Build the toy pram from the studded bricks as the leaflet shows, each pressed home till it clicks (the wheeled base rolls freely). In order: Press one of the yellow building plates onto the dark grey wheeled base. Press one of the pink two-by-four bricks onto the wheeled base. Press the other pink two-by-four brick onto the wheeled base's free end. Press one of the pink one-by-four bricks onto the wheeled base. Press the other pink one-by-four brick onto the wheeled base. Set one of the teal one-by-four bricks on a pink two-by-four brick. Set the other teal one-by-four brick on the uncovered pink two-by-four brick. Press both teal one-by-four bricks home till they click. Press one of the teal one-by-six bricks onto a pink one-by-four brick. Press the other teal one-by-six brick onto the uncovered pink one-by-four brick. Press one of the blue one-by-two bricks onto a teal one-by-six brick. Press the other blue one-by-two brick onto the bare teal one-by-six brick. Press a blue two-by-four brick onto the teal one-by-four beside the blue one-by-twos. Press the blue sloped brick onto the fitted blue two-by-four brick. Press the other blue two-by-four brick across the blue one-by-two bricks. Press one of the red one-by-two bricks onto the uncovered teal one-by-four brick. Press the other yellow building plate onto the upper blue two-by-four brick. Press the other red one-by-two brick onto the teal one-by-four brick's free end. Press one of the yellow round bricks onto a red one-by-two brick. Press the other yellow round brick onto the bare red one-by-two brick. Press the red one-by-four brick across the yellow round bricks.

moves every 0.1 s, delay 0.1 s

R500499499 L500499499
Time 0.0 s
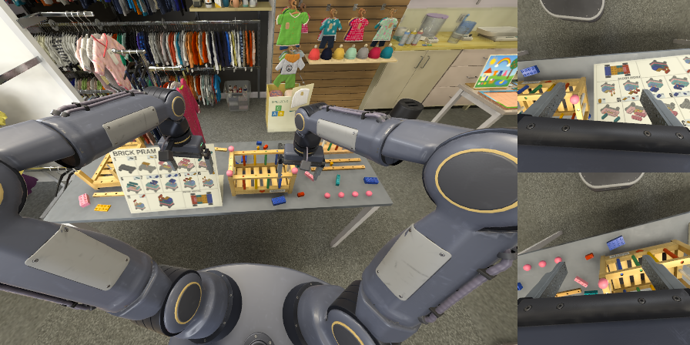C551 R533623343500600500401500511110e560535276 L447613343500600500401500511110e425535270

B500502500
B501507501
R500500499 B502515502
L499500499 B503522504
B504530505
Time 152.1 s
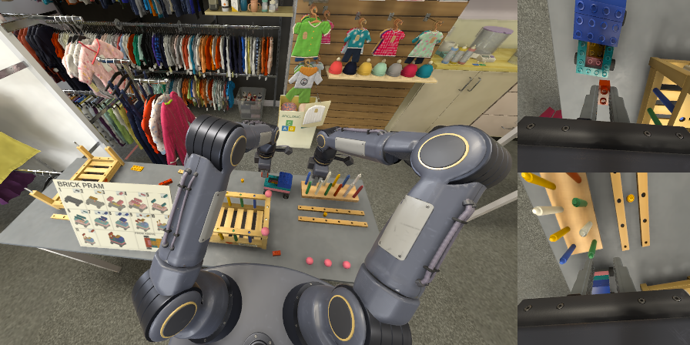C551 R560654360500600500477500403028e581553297 L508658373500600500484500401015e480557313

R520499490
R509499495
hold
hold
hold
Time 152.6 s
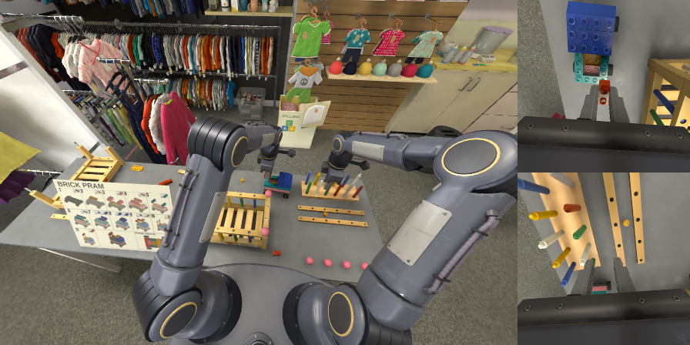C551 R570654355500600500477499403028e585551292 L510659372500600500477500403015e481558313

R499499499
hold
R498499499
hold
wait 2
L500507499
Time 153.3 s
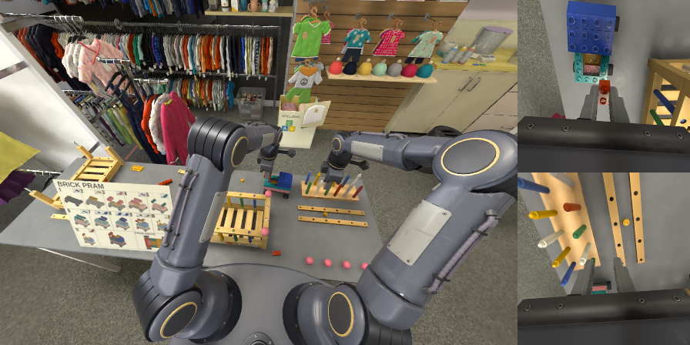C551 R570654355500600499477500403028e585551292 L510659372500600500478500403015e481558313

L501514499500500501500
L500518499
L500517500
L499518499
L499516499
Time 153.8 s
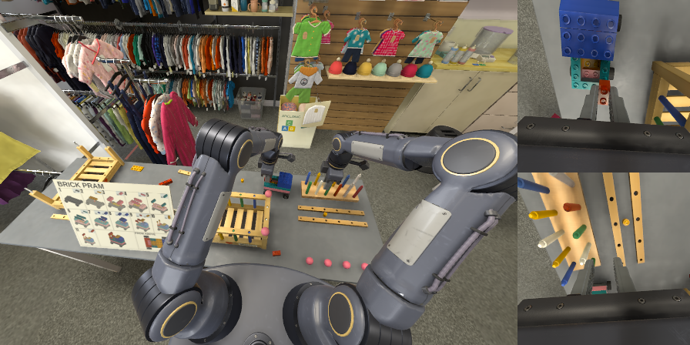C551 R570654355500600499477499403028e585551292 L511667372499600500478500403015e483561315

L499511499
L500506499
L500502500
hold
L499500500
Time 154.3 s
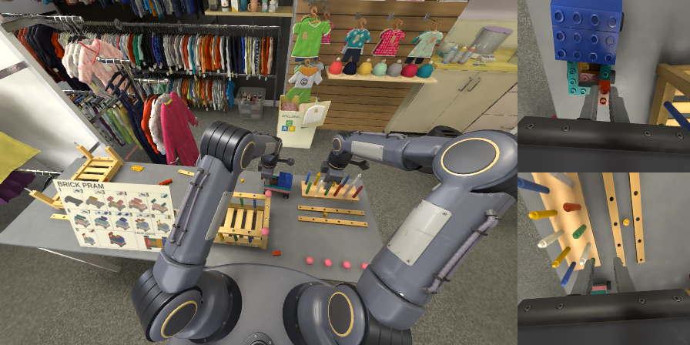C551 R570654355500600500477500403028e585551292 L511671373499600500478500403015e484564317

hold
L499501499
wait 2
L499503499
L499505499
L499505499
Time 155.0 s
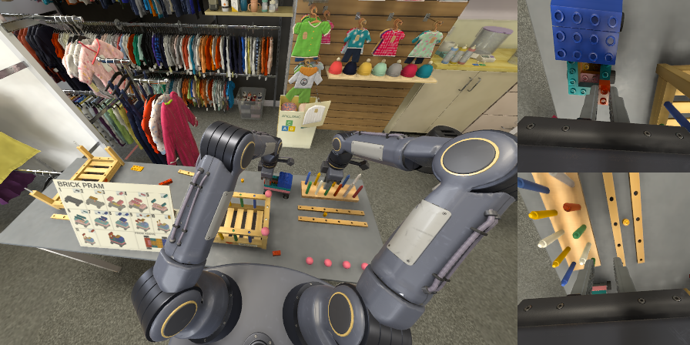C551 R570654356500600500477500403028e585551292 L511671373499600500478500403015e484564317

hold
hold
L499501499499500500510
L499500499
R499499499 L499499499
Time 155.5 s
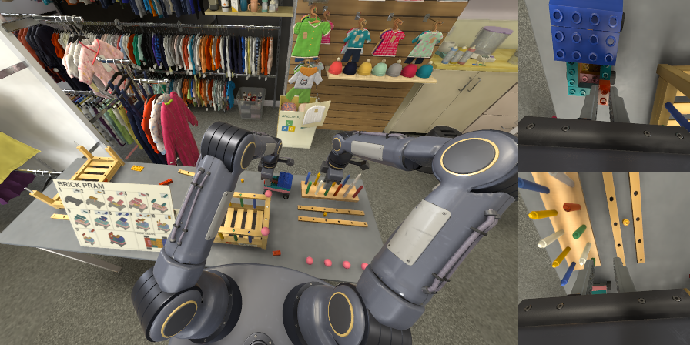C551 R570654356500600500477500403028e585552292 L511672373499600500478500403015e484564317

L500498499
L500496499
L499494499
L498489499
L497483500501500500513
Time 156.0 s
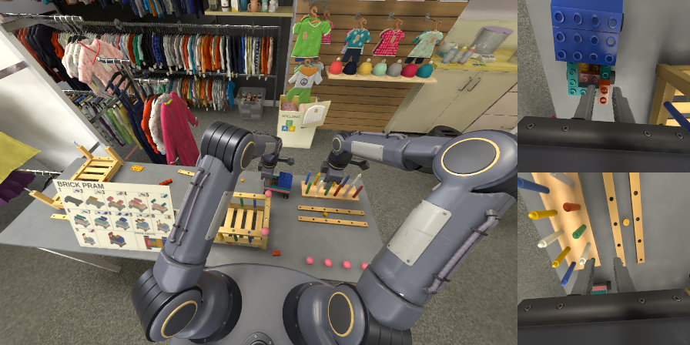C551 R570654355500600500477500403028e585551292 L511671372499600499478499403025e484564317

L491476502
L483475504
L469483508
L457494512
L449504515
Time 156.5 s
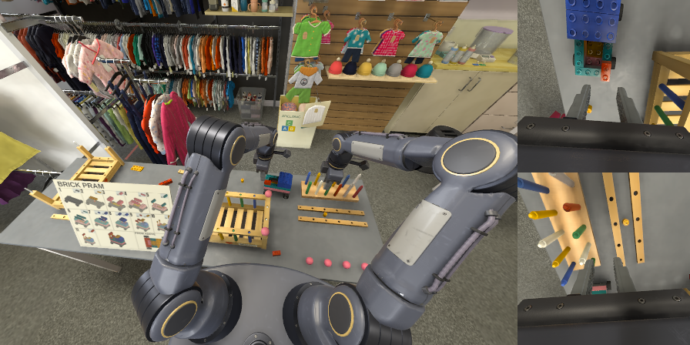C551 R570654355500600500477500403028e585551292 L504661375499600500478500403038e478558315

L446510516
L445513515e468508516
L447512515e469510516
L445513516e470512515
L445513516e473514514
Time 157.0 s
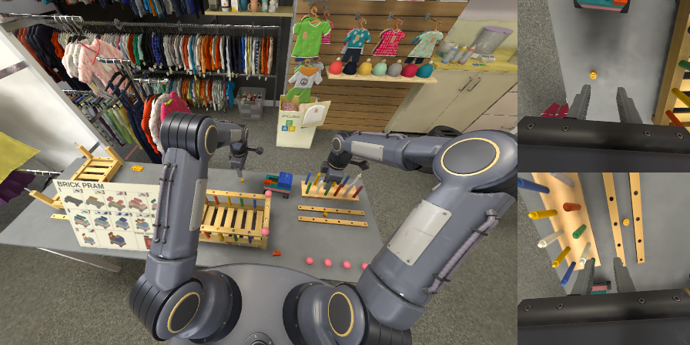C551 R570654355500600499477500403028e585551292 L477666383499600500478499403038e463560321

L445514516e473516514
L448513515e474517513
L451513514e476519513
L456513512e478519511
L467512509e484517509
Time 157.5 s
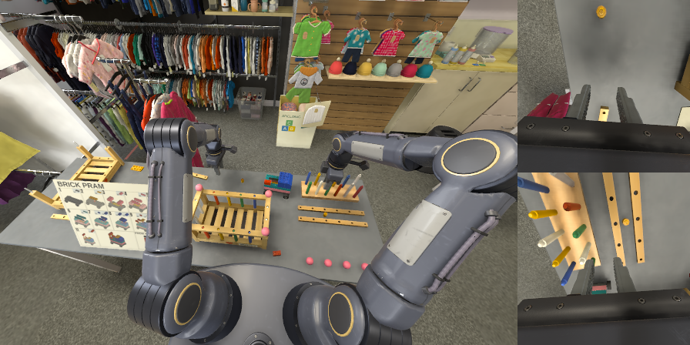C551 R570654355500600500477500403028e586551292 L452672391500600499478499403038e449568328

L479508506e490512506
L490503502e496507504
Le499503502
hold
hold
